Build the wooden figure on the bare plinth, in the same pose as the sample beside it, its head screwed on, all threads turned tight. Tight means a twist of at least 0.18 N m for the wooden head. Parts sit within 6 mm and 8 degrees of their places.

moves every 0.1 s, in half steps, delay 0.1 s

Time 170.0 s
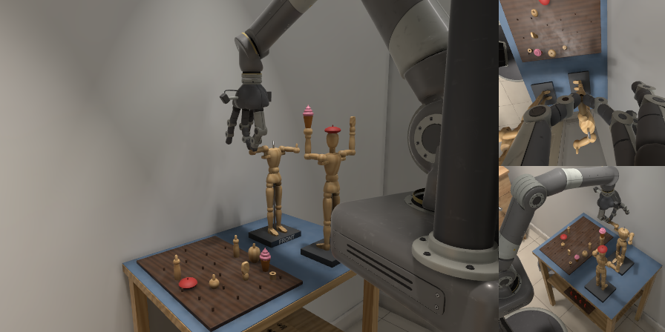C511 R502528503496599510450490586001t500486676i530596676m500511678r470597676e555430418

R509502493506490513500
R508504495506490513500
R508504496507492511500
R507504498504496508500
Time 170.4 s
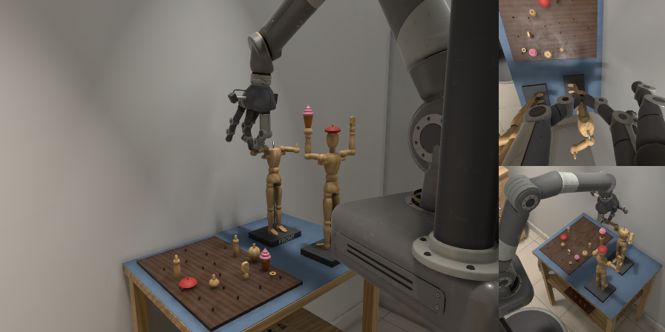C511 R503529502486598514445480581001t500486676i530596676m500511678r470597676e561426413

R504508501
R501510503
R503508503
hold
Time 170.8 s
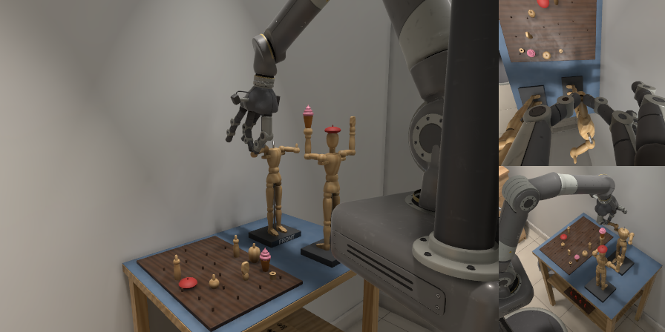C511 R503530501483597515445478580001t500486676i530596676m500511678r470597676e562426412

hold
hold
R503500503
R501500503
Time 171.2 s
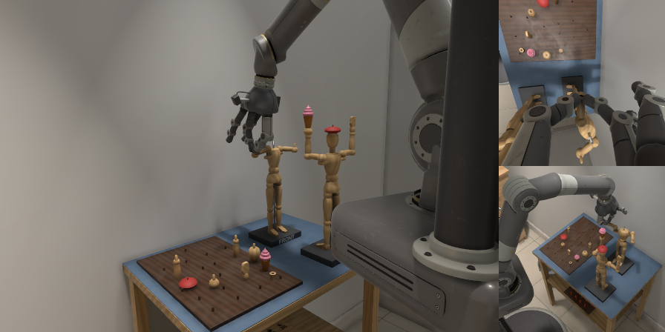C511 R504530502483597515445478580001t500486676i530596676m500511678r470597676e562426413

hold
hold
hold
R500494500
R500486500
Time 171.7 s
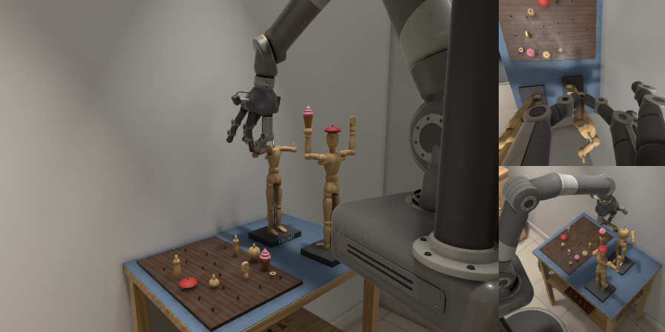C511 R504530502483597515445478581001t500486676i530596676m500511678r470597676e562426413

R500486500
R500492500
hold
hold
